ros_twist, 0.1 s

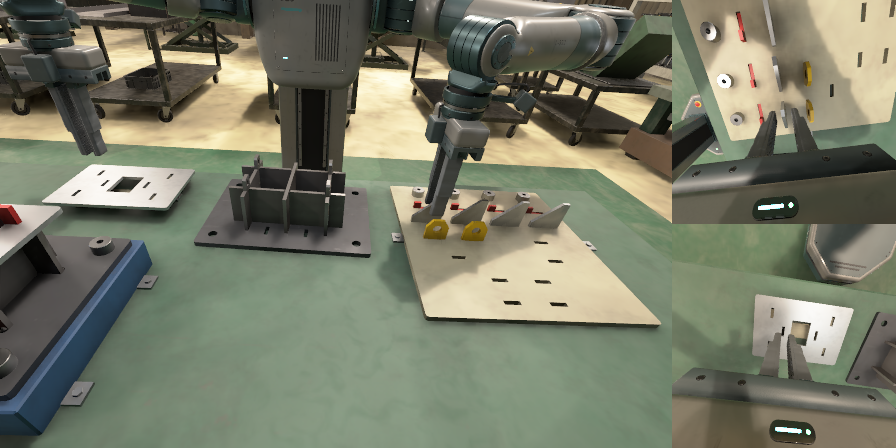R 508 -380 92, 0 0 -100, 1 100 0, 13. L 569 258 43, -1 0 -100, 100 0 -1, 28. Camera 1072 51 358, -80 4 -60, 1 100 6

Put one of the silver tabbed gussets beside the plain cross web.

right_twist: {linear: {x: 0.000, y: 0.000, z: 0.000}, angular: {x: 0.00, y: 0.00, z: 0.00}}
right_gripper: {position: 0.013}
left_twist: {linear: {x: 0.000, y: 0.000, z: 0.000}, angular: {x: 0.00, y: 0.00, z: 0.00}}
left_gripper: {position: 0.028}
